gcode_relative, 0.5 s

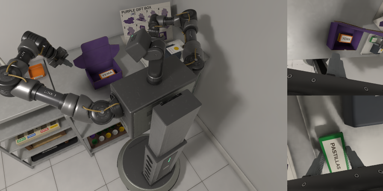R 555 -364 28, 0 0 -100, -100 -4 0, 54. L 539 257 244, -1 -50 -87, -1 -87 50, 0. Base. Camera -370 346 1091, 47 -33 -82, -54 -84 3

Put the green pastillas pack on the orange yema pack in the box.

T1 G91 G1 X-13.5 Y82.0 Z76.7 A0.1 B0.0 C-1.3 S53.1
